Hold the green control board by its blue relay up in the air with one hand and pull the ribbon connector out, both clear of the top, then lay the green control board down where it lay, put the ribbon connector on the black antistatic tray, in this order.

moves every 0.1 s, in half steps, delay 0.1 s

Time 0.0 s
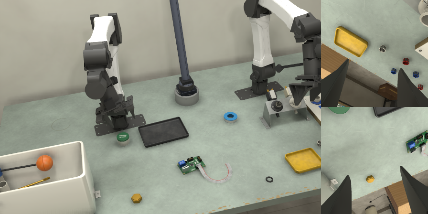C538 R453704495531593479594473522075 L606711515504589455582523553075

hold
R515504496495494505500 L484496498501498506500
R536510491488486512500 L459492494503496517500
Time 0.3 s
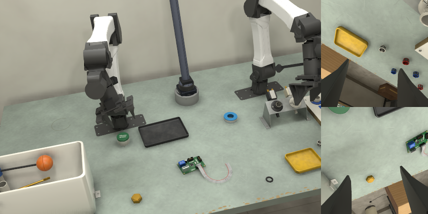C538 R454704495530593479594475523075 L605711515504589455581524554075

R565524484481478519500 L431484487506492529500
R588538479478476523460 L410476482506490537460
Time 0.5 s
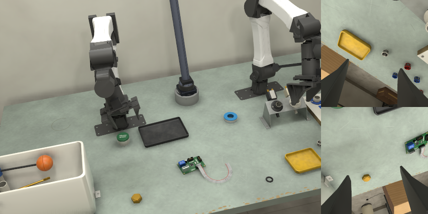C538 R460706493526593475593482532075 L599710515496590457577530556075

R601548477475480520460 L398472480510488542460
R605554476469486515475 L389470483514486543475
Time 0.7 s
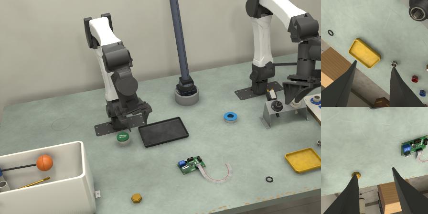C538 R470710490522592468591492541035 L589707513485590459570538560035

R600558479470492508500 L391470485518486541500
R594564480472498500500 L393470485520486540500
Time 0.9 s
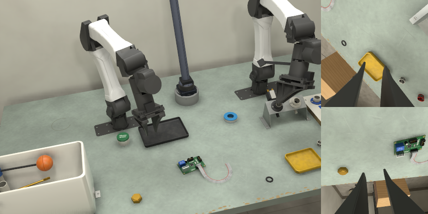C538 R480715488521589459590499544028 L579705512475590464561544566027

R586568481475502494500 L393472485524488540500
R574570481479506491500 L395472486526488539500
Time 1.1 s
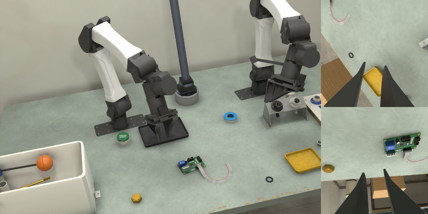C538 R489721486522584451590502544028 L568702510464588469552546572027

R555564482485506492500 L405474487525490532500
R530554487493504495500 L423476488520492525500
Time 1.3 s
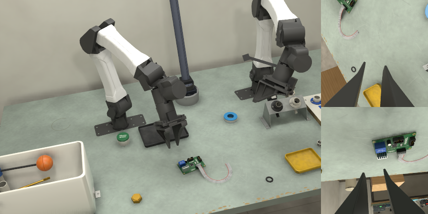C538 R495727483524580445591501542028 L559700509455586475544545578027

R511536492 L449482492514496516500
L473490494
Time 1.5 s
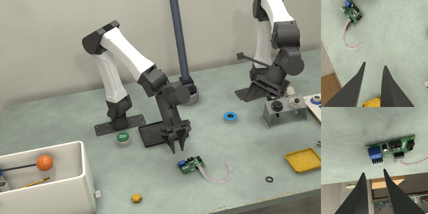C538 R496730482525579444591500541028 L553698508451584479540544581027

R500512502 L488496496504500503500
hold
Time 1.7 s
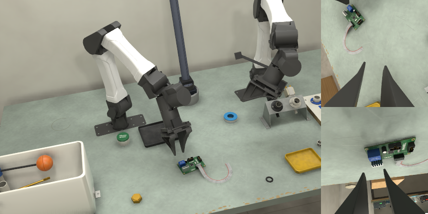C538 R497731482525579444591500541028 L552698508450584480540543581027

L496498499502500502500
R501510494
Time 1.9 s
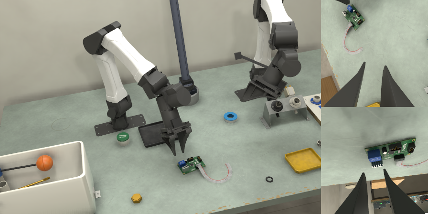C538 R497731482525579444591500541028 L552698508450584480540543581027

R504512484500500500500
R509520479
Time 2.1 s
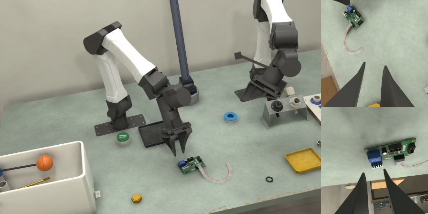C538 R497732481525579445591500541028 L552698508450584480540543581027

R508530477
R505536481500500500500
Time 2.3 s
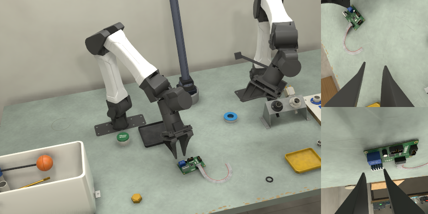C538 R498735479525579444591500541028 L552698508450584480540543581027

R502538490
R501534496
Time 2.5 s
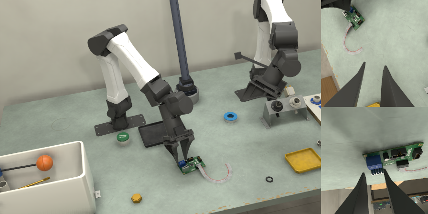C538 R498737478525579444591500541028 L552698508450584480540543581027

R498532500502498502500
R496524501
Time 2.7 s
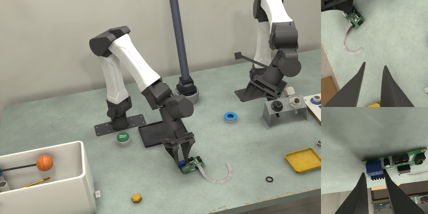C538 R499740478525579444591500541028 L552698508450584480540543581027

hold
hold
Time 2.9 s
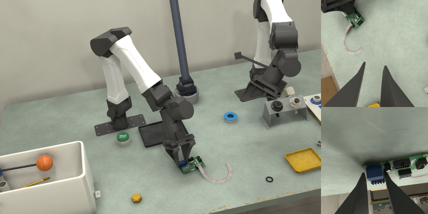C538 R499741478526579444591500542028 L552698508450584480540543581027

R495510503502500502472
hold
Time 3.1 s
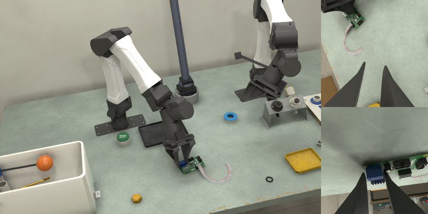C538 R499741478526579444591500542021 L552698508450584480540543581027

hold
hold
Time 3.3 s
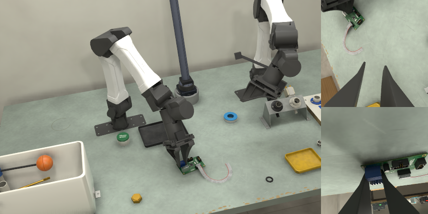C538 R499741478526579444591500542020 L552698508450584480540543581027

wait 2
R502484502500498500500 L487494494503500505500
R508460503496494499500 L475492490505498507500
R514438502494486499500 L461488490509498507500
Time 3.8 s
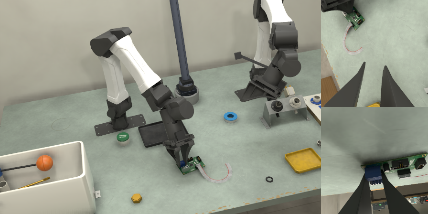C538 R499740478525579445591500542020 L551698508449584480539543582027

R524428504490476496500 L455484489511498508500
R530424503486470496500 L452482486511498510500
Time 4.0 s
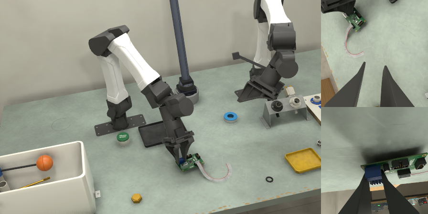C538 R499735479527579445588502547020 L548697507448584483537541583027

R529428507486464496500 L450484484513496510500
R529432509484460498500 L450486482511496510500
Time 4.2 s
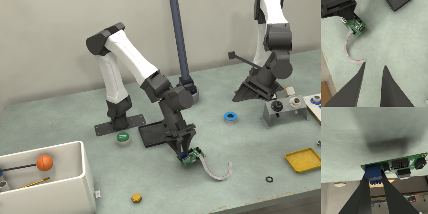C538 R501729480533577445583503556020 L543695506446583485535539585027

R526436512484458500500 L452488480509498509500
R528436513482458499500 L454490485507498509500
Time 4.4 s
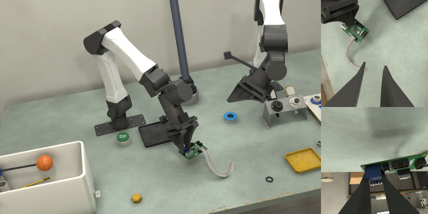C538 R503724481541575447575506566020 L539694504444582487533536587027

R529436511480458499500 L455492487509498509500
R529436511480458497500 L455494489511498508500
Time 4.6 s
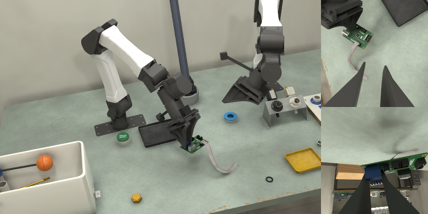C538 R505719482547572450565511576020 L535693503442580489532535588027

R530436513478458497500 L457496489513498508500
R532436513476458496500 L460504494511498506500
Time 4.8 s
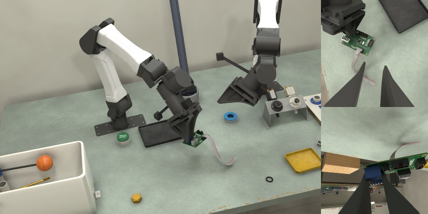C538 R508714483554570453553515583020 L531693502440580492530532590027

R532438515476460496500 L466514497509498505500
R526444512480466497500 L476516496
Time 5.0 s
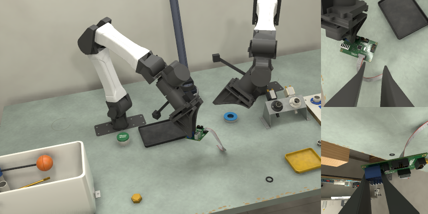C538 R510710485560566456541522588020 L527694502439579494529529591027

R521454509484474496500 L486518498502500500500
R515466506488484496500 L492516501
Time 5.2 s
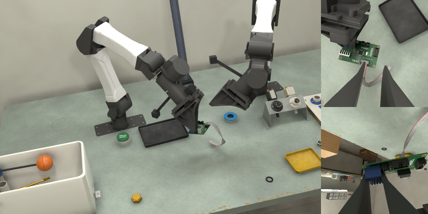C538 R512706486564564459532527591020 L526694502438578494528529591027

hold
hold
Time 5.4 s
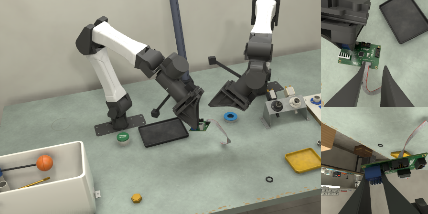C538 R513705486566563460528529592020 L525695502438578494529530591027

L498512500
hold
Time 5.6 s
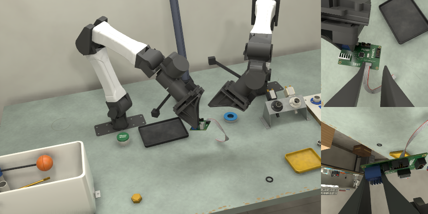C538 R513705487566563460528529592020 L525695502438578494529529591027

hold
hold
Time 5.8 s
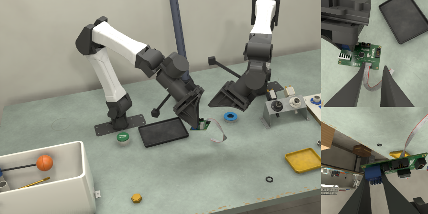C538 R513705487566563460528529592020 L525695502438578494529529591027

hold
hold
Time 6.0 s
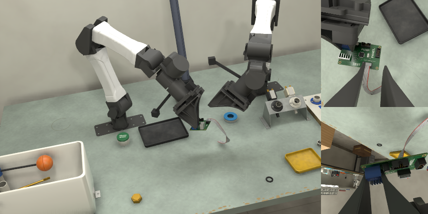C538 R513705487566563460528529592020 L525695502438578494529529591027

hold
hold
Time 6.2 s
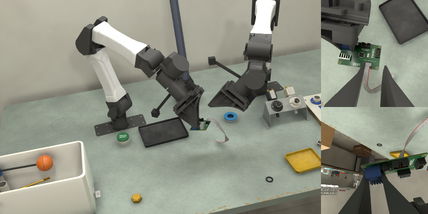C538 R513705487566563460528529592020 L525695502438578494529529591027

hold
hold
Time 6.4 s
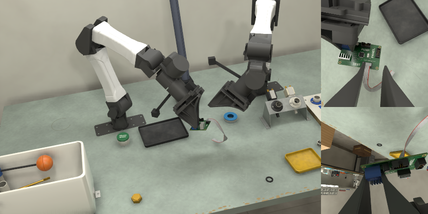C538 R513705487566563460528529592020 L525695502438578494529529591027

hold
hold
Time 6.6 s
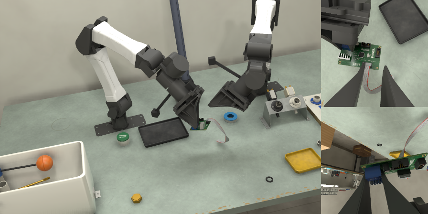C538 R513705487566563460528529592020 L525695502438578494529529591027

hold
hold
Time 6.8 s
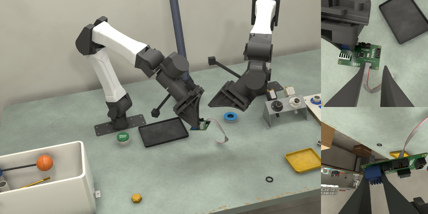C538 R513705487566563460528529592020 L525695502438578494529529591027

hold
hold
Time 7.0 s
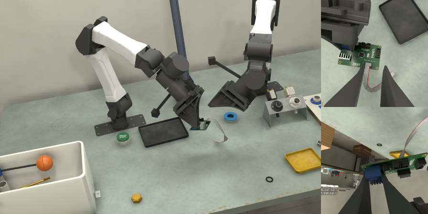C538 R513705487566563460528529592020 L525695502438578494529529591027

hold
hold
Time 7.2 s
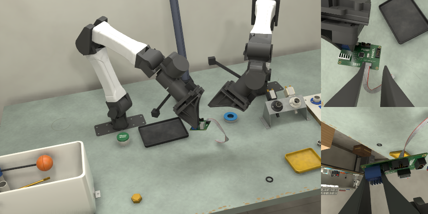C538 R513705487566563460528529592020 L525695502438578494529529591027

hold
hold
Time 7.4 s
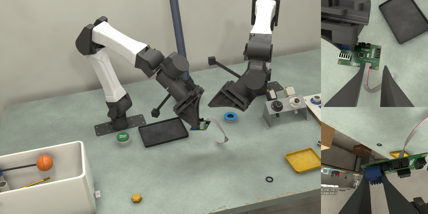C538 R513705487566563460528529592020 L525695502438578494529529591027

hold
R504488499498498498500 L495518495506500501500
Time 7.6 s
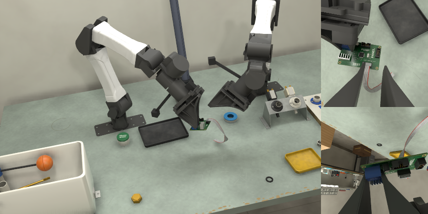C538 R513705487566563460528529592020 L525695502438578494529529591027

R503494496498500498500 L489526490508500503500
R505494497498500498500 L484536485509500505500
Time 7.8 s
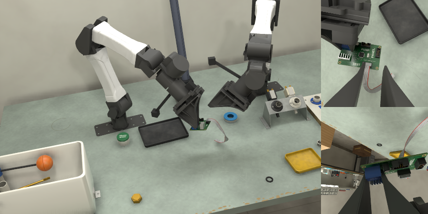C538 R513705486566564460528529592020 L525696501438578495528528592027

R504494499 L482540483509500505500
L484538483507498505500
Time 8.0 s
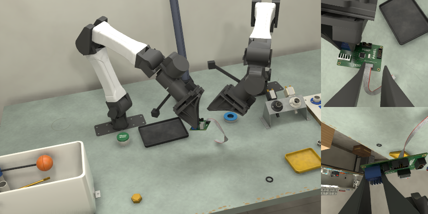C538 R513705486566564460528529592020 L523699499437577497528527592027

L490534486507498505500
L493528493
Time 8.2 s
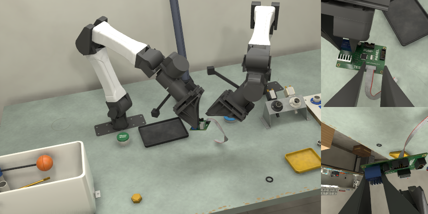C538 R513705487566564460528529592020 L522702498436577497527526593027

L492524497
hold
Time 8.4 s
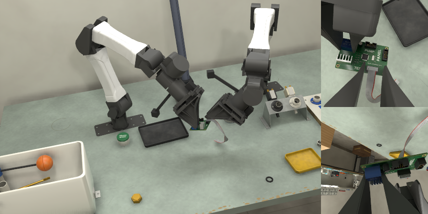C538 R513705487566564460528529592020 L522704497435576498527525593027

hold
hold
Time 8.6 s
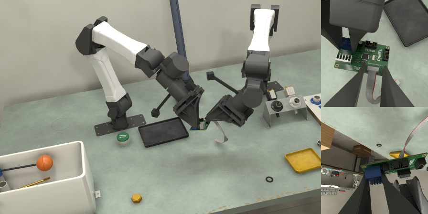C538 R513705487566564460528529592020 L522705497435576498526525593027

L496510499502502500500
L494510499500502498500
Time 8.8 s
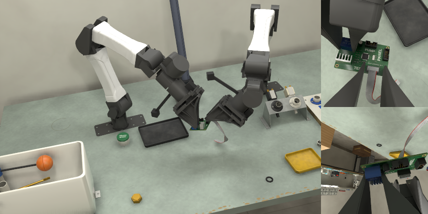C538 R513705487566564460528529592020 L522705497435576498527525593027

L494508499498502498500
L494504497496500497500
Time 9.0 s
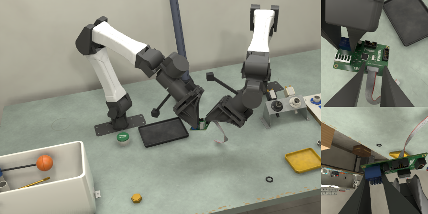C538 R513705487566564460528529592020 L521705497436576498527525593027

hold
hold
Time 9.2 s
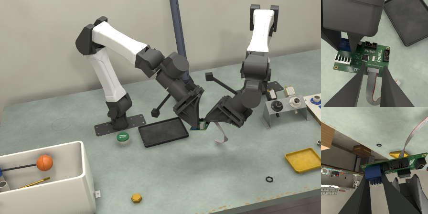C538 R513705487566564460528529592020 L521705496436577497527526593027

hold
L498500500500502500500
L498498502500502502500
hold
L496496501
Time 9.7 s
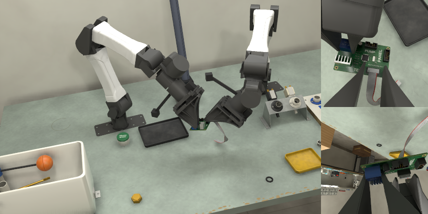C538 R513705487566564460528529592020 L521705497435576497527526593027

L496496501500500502500
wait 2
L498498502
hold
L500496502
R503496496 L502498500500500500472
hold
